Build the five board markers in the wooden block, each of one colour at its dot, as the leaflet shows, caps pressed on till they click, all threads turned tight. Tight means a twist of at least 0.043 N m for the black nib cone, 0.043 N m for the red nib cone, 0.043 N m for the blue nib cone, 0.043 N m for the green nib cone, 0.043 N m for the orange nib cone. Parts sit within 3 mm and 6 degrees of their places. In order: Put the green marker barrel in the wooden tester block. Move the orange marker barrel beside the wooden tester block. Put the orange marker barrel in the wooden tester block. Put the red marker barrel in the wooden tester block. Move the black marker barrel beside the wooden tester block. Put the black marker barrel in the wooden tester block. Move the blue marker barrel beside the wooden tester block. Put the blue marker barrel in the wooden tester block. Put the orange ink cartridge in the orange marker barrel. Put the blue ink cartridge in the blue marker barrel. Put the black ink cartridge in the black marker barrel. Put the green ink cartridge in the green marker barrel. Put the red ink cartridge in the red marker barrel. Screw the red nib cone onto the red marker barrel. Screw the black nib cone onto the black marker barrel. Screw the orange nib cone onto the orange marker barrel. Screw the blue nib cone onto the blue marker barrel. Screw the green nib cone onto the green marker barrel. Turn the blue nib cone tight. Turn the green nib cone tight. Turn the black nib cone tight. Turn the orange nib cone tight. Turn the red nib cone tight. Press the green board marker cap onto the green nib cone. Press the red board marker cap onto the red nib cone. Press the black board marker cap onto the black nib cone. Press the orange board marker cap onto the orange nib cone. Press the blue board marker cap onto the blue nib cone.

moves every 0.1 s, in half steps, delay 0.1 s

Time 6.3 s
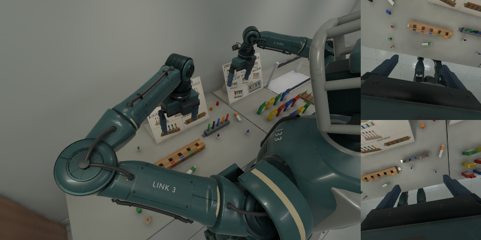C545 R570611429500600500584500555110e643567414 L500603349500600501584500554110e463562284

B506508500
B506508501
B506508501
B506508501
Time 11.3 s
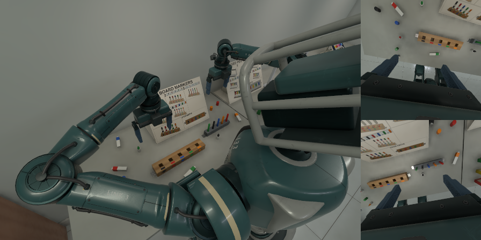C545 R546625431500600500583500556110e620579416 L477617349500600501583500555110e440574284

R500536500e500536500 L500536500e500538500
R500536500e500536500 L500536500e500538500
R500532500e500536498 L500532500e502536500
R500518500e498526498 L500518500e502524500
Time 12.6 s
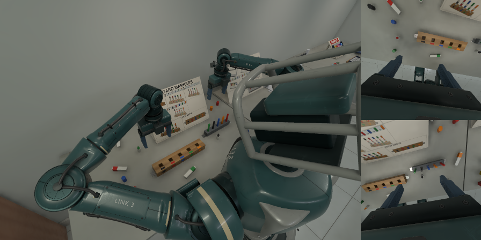C545 R548634432500600500583500556089e622590416 L479627349500600500584500554088e441585285

R593564549500516500461 L568580513478552513463
R596574550500518500500 L570588513474558511500
R595580546500518500500 L567592511471562510500e540518619
R591580545500518500500 L564592512469562508500e550526617
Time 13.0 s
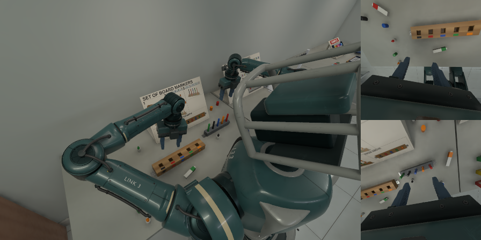C545 R566645441500600500588500547053e636598413 L492642352489599488596513523052e445586305

R589584546500518500500e553530477 L561594510466562505500e557540615
R584588544500520500500e545526479 L559594509464560501500e564554608
R580590543502520500500 L555596510461558500500e570564598
R577596540502518500500 L551600508461556498500e576572587
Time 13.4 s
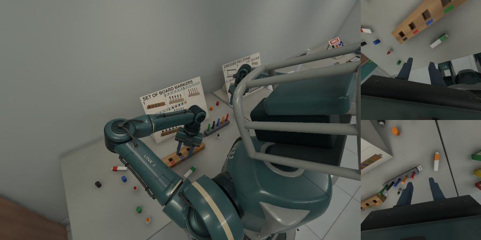C545 R585663451499600500594501535041e648605409 L505662354475593471595517474042e457594329

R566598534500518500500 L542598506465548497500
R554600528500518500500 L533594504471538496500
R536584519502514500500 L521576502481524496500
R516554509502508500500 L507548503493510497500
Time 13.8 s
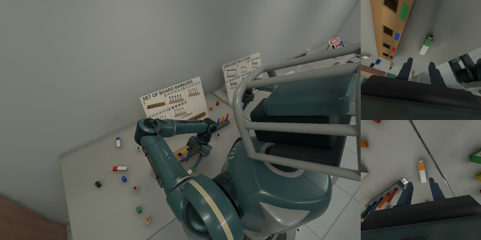C545 R600684458500600500598501521041e652611406 L515683355464583458579503439042e473610344

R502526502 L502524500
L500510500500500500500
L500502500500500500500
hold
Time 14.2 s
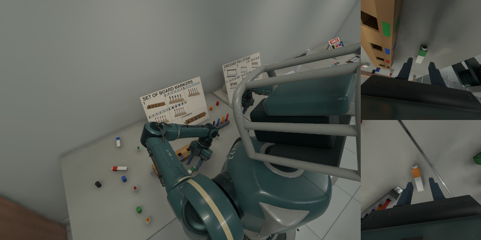C545 R602692459500600500598500518041e651613407 L516690355463582457576500435042e476615346

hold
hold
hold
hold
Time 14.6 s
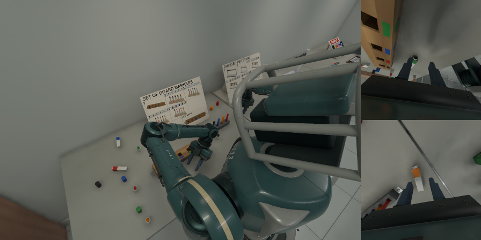C545 R602692459500600500598500518041e651613407 L516690355463582457576500435042e475615346

L491492496500504500500
L481486487500510500500
L462488475500518498500
L449494467500526498500
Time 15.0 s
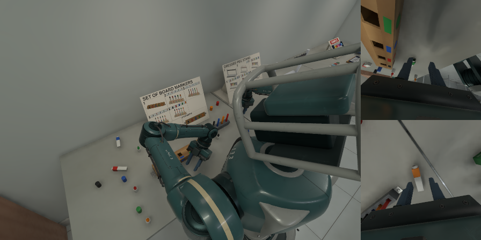C545 R602692459500600500598500518041e651613407 L514689354462582458574500433042e474614345

L460506475500520500500
L481514487
hold
L500504500500500500500
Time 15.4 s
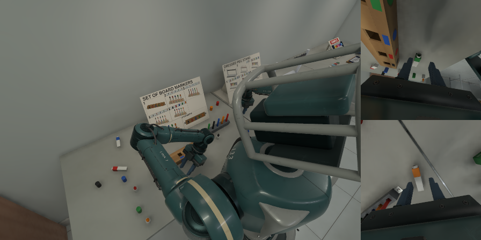C545 R601692459500600500598500518041e652613407 L506689349457583464565500424042e468612341

L500500500
hold
hold
L491494494500502500500
L477488486500506500500
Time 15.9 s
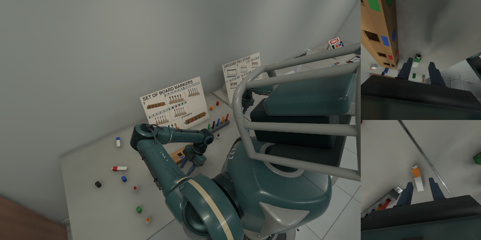C545 R602692459500600500598500518041e651613407 L506690349457583464565500424042e468612341

L456488474500510500500e466474472
L444496466500512500500e460474465
L458508472498510500500e473488475
L481514485e487508488
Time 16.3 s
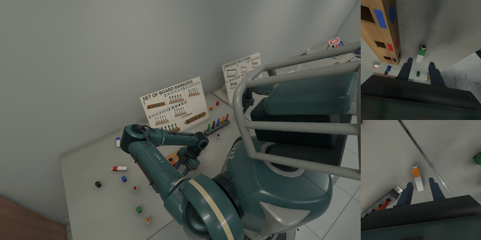C545 R601692459500600500598500518041e651613407 L497688344454583467559500419042e461608336

Re500498500 L495510497500502500500e497510496
Le500500500
hold
hold
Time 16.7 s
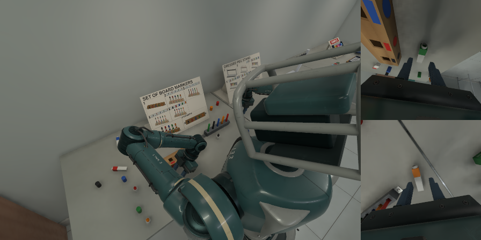C545 R602692459500600500598500518041e651612407 L495690343454583468558500418042e460609334

hold
L500500500
R500500500 L500502500
L500510500
L498520500
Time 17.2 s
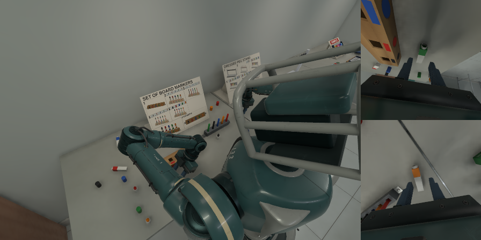C545 R602692459500600500598500518041e651612407 L495690343454583468558500418042e460609334

L498532500
L500538502500500502471
L500532500
L500522500
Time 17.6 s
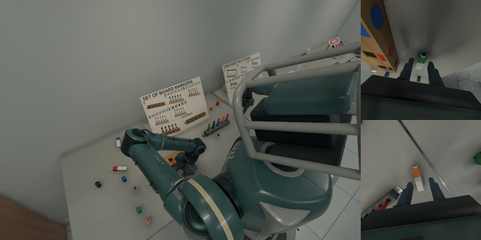C545 R602692459500600500598500518041e651612407 L495697343453582467558501418032e461613335

L500512500
hold
hold
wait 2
L501488504504498499500
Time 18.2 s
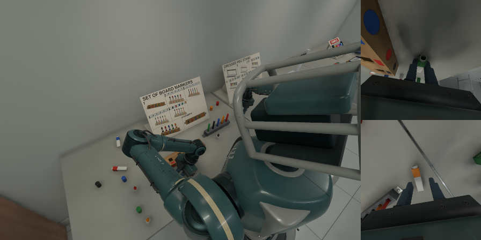C545 R602692459500600500598500518041e651612407 L495699343453582467558501418018e462615336

L504472507511494502500
L509456523534480508500
L514450538560466513500
L518452551576456513500
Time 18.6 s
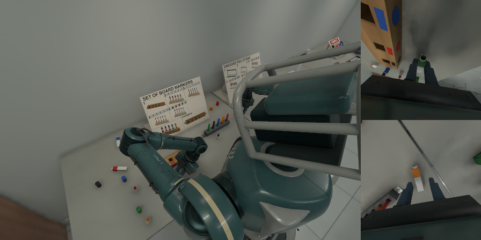C545 R602692459500600500598500518041e651612407 L496692346453585478566517426018e460611335

L521458557582452510500
L525462562584450504500
L525466562585452495500e512492508
L525468562586454489500
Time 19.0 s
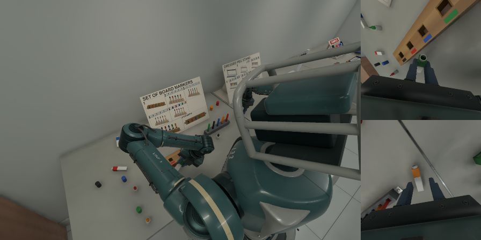C545 R602692459500600500598500518041e651612407 L501683359451586513583551475018e461606335

L525468564585454485500
L527470566586456479500
L527474566584460473500
L530476568582464470500
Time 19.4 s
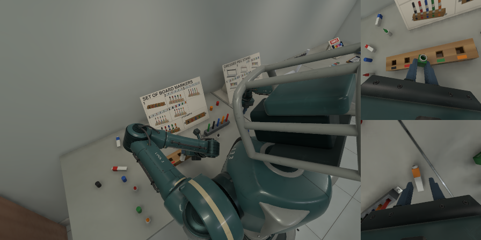C545 R602692459500600500598500518041e651612407 L507677372452574548587535533018e463609337

L527482562569472470500e521536514
L521496545545482479500
L511508524521492492500
L504510509
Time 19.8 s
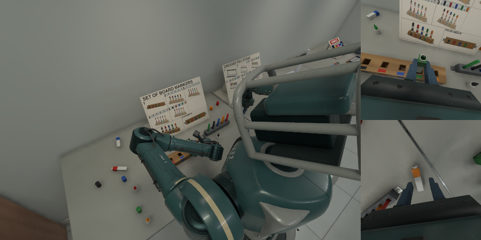C545 R602692459500600500598500518041e651612407 L512674383454558567582500557018e466616340

hold
hold
hold
R493508497 L500508500500500498500
R487520494 L500514500
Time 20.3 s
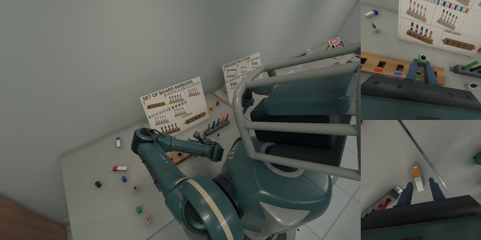C545 R602692459500600500598500518041e651612407 L512675384453557567582499557018e467618340

R489534496500502498500 L500518500500500498500
R496544499500502498471 L500520500
R498538500 L500522500
R500526500 L500526500
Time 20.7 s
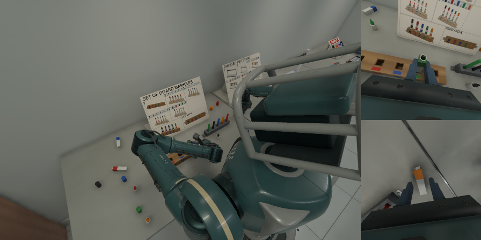C545 R600698458500600500599499517041e649614409 L512678384454558567582498557018e467620340

R500512500 L500528500
L500530500e507512503
L500524500
L502516500
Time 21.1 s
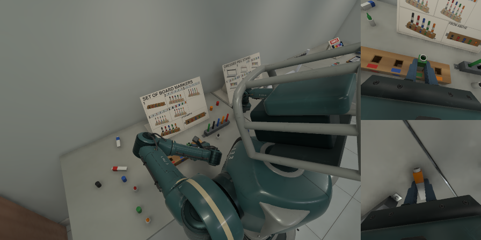C545 R599702458500600500599500517018e648615409 L512684384454558567582498557018e468623340

hold
hold
hold
R500484498 L500502500498500498524
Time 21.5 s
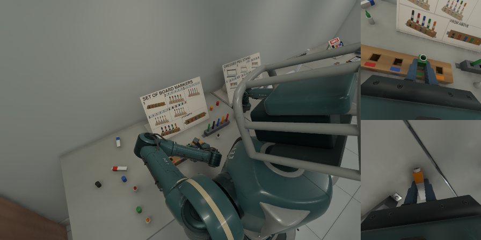C545 R599702458500600500599500517018e648615409 L512686384454557568582498557018e469624340

R496464493500496500500
R484440471500486500500
R469428445498476500500 L502496498
R454434421498466500500 L506486491
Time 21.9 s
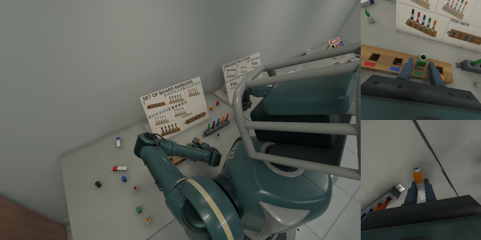C545 R597693454500600500597500524018e650613408 L512686384454558567582498557042e469624340

R446450405498458500500 L509474482
R443466395500456500500 L492456471499500494500
R440476392500454500500 L466444464497496486500e443460460
R439486390498454500500e480490512 L429454463495490473500e408452418
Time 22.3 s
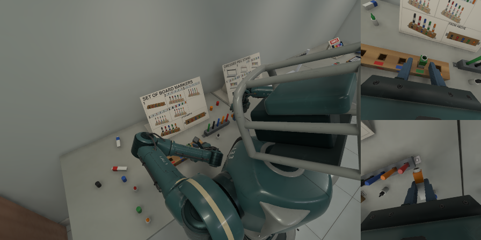C545 R586683434500600501586500551018e654611405 L512679379456560567582496557042e467622339

R440494392498456500500 L402474466492484459500e384456368
R437502390498456500500 L387486467488480449500e387462331
R437510390498454500500 L388494469486478448500e412472322
R440522394500454500500 L386500472484476448500
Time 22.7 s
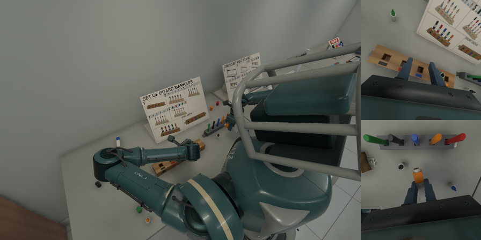C545 R573682411500600500564500577018e648609409 L491674372469576557570478568042e445613314

R444534401500456500500 L387502473482474451500
R452552414498464500500 L389504473480472451500
R462564432498472500500 L389508473479472453500e497490413
R478558462500484500500 L389510473477472456500e501492443
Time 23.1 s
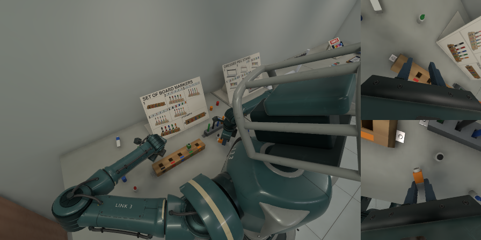C545 R562690391500600500539500592018e631612416 L467674367491591541546467583042e436610282

R491540485500494500500 L389512473475470456500
R498520498 L393514474473470456500
L395520474469470459500
R500500500 L400522477468472463500
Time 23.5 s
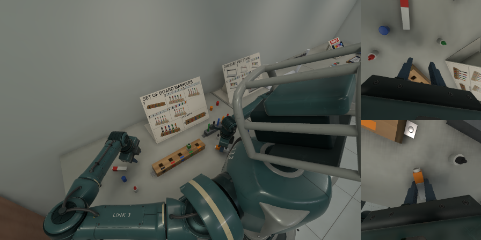C545 R559698387500600500535500594018e624617418 L443677362514596524517474595042e436610275

L404524478469474467500
L410532479475478474500
L415544482478482480500
L436548486486488489500
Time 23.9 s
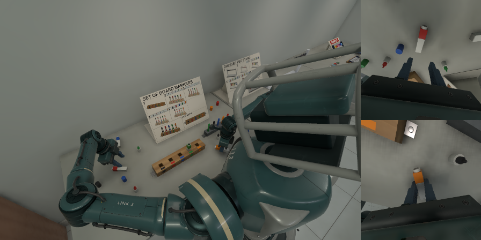C545 R559698387500600500535500594018e624617418 L423683358533594508496493600042e436614285

L466542492493492495500e507520544
L487528496
L494510499498500502500
L498502500
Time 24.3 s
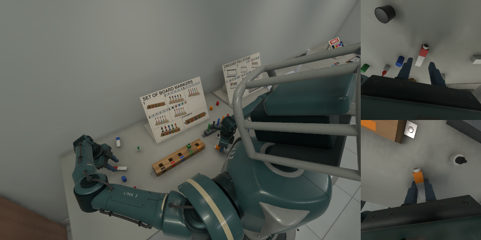C545 R559698387500600500535500594018e624617418 L417690357538593505491498600042e438619295

hold
hold
R500504500
R500510500
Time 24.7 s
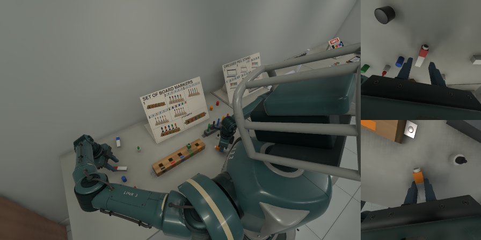C545 R559698387500600500535500594018e624617418 L417690357537593504492499600042e438619296

R502514500500498502500
R502514500
R500512500
R498510500
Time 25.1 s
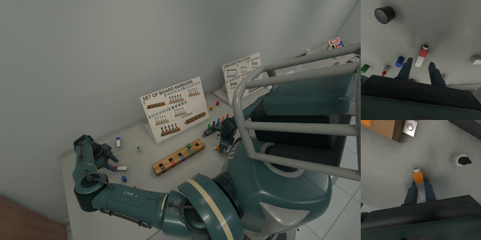C545 R560701387499600500534501594018e624619418 L417690357537593504492499600042e438619296

hold
hold
R500502500500500500524
hold
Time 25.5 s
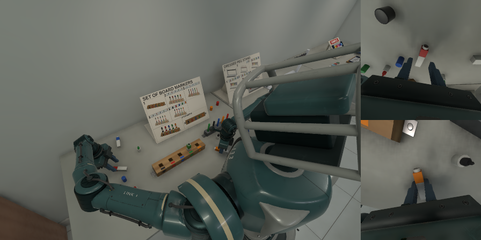C545 R559701387499600500534500594018e624619418 L417690357537593504491499600042e438619296

hold
hold
hold
hold
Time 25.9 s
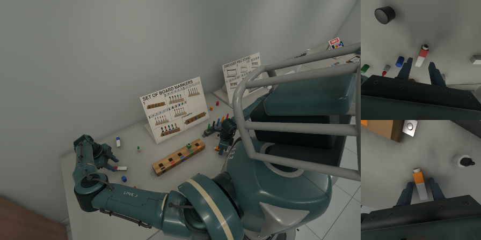C545 R559702387499600500534500594042e624619418 L417690357537593504491499600042e438619296

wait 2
R500496500
R500484500
R500470500499500496500
R500462500494500481500
R500460500489500465500
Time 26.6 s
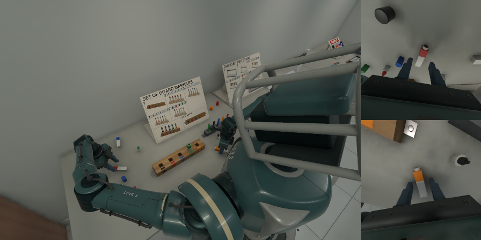C545 R560698387500600500534500594042e624618418 L417690357537593504491499600042e438619296

R495466503484500452500
R493474504481500447500
R488480502481500445500
R488486502484500452500
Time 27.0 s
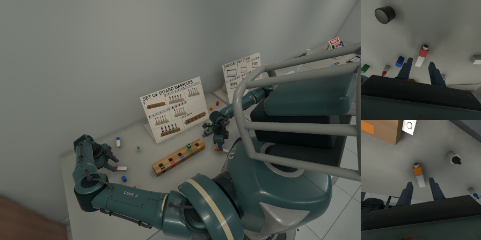C545 R559691388531594489534500594042e608615420 L417690357537593504491499600042e438619296

R490498502489500467500
R494510501495502485500
R498512500
R500506500500500498500
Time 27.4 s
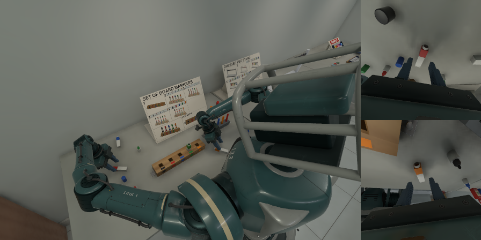C545 R557691388553582481534500594042e595617418 L417690357537593504491499600042e438619296

hold
hold
hold
R500510502
R500520502500498502500
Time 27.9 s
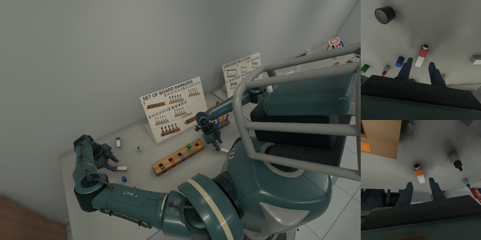C545 R557691388554582481534499594042e594618418 L417690357537593504491499600042e438619296

R500532500e493512497
R500538500500500502471e493512497
R500534500500500500500
R500522500
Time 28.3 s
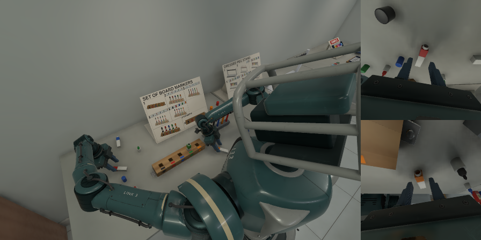C545 R557697388554582481533500594037e593620417 L417690357537593504491499600042e438619296

R500510500 L500500500
hold
hold
R500504500500500500494
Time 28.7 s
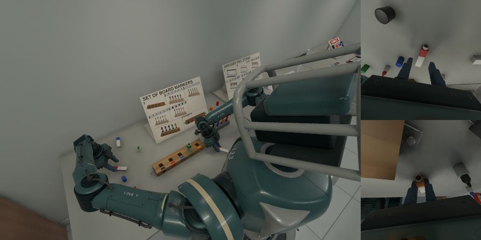C545 R557700388554582481533500594018e593622417 L417690357537593504491499600042e438619296

hold
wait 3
R498488500503502504500
R494470501510504510500
R485456505527508523500
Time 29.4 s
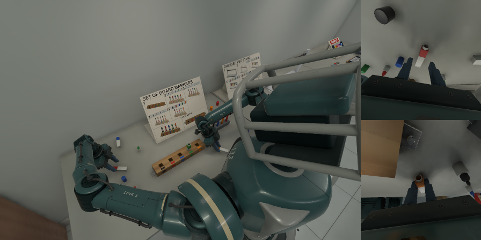C545 R556698388552583482534499594018e593621417 L417691357537593504491499600042e438619296

R475454507542512537500
R467456507548516546500
R461458508549518550500
R457462509547520552500
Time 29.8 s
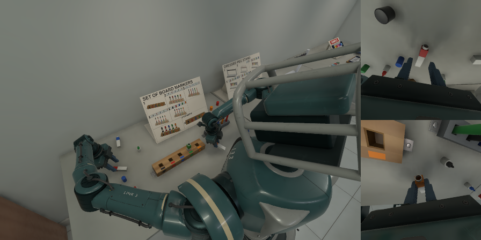C545 R551689390526596506546482587018e599612419 L417690357537593504491499600042e438619296

R453462507545520554500
R448464506544518557500
R446464507542518559500
R446466507540516559500
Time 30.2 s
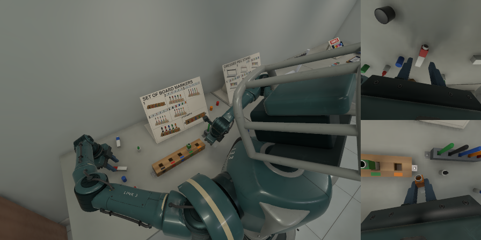C545 R540681391491592538566477572018e600607419 L417690357537593504491499600042e438619296

R446468505536516560500
R441472501535514562500
R445480501530510557500e440524485
R457498500520506541500e444512485
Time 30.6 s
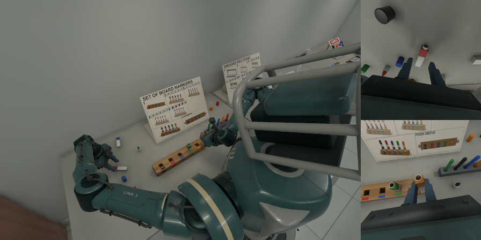C545 R529675392461568562580493559018e592611418 L417690357537593504492499600042e438619296

R476512501511502522500e461508487 Le500502500
R490512502
R498504502502500502500
hold
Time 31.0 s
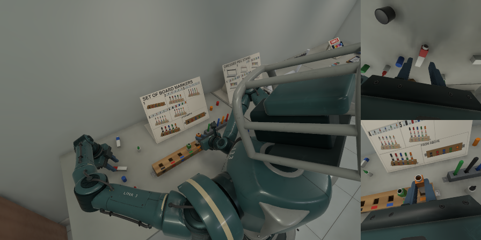C545 R524676392452557567582501558018e584612415 L417690357537593504491499600042e438619295

R500500498
hold
R500500500
R500500500 L500502500
R499504496498500500500 L498510500500506500500
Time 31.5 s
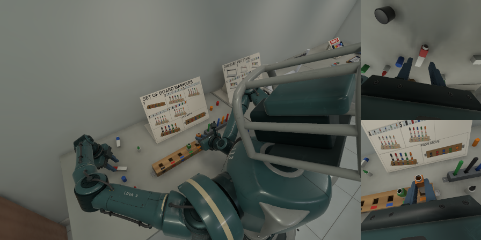C545 R524676392453557567582500558018e583613415 L417690357537593504491499600042e438619296

R496510491 L498520500500512502500
R496516491498500500500 L498532500500514502500
R499520494 L496538501500510500471
R500524498 L498534502
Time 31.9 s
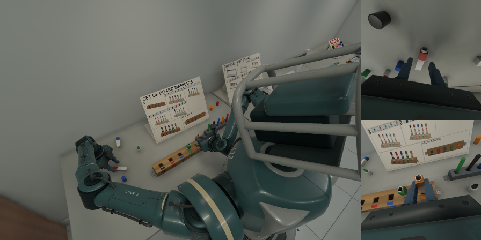C545 R523678391453557567582501557018e582614415 L416694357536593502498499600042e439621298

R500526500 L500522502
R502532500498498498500 L500510500
R502532500e491508494
R502526500e484500491
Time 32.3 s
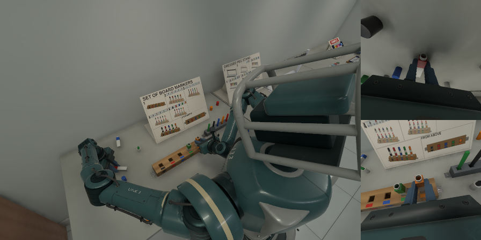C545 R523683391452557567582501558018e581618414 L416700357537593501500499600019e441624301

R500518498e489498496
Re495502497 L500500500500500502494
R502502498
L500502498500500500500
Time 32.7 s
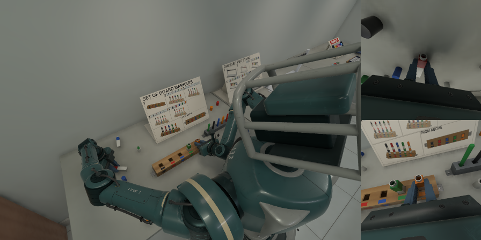C545 R523687391452557566582501558018e579618413 L416699357536593501500499600018e440624301

hold
hold
hold
R500500500500500500500
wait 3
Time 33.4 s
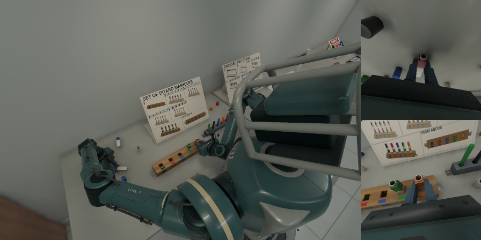C545 R523687391452557567582501558018e579618413 L416700357537593501500499600018e440624301

R500500500500500500524 L504482501502504500500
R502502500500500498500 L513462504508512498500
L538446509527534493500
R502498498 L568440513548560486500
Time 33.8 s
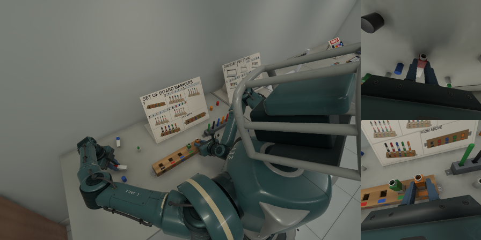C545 R524687391452558566581501558031e579618413 L418694358538593503507494600018e439622298

R506486491 L583444516562576486500
R513474485496502501500 L589452517571582488500e493498436
R520460490484508503500 L593462516578580493500
R529448502469518506500 L593466516581576496500
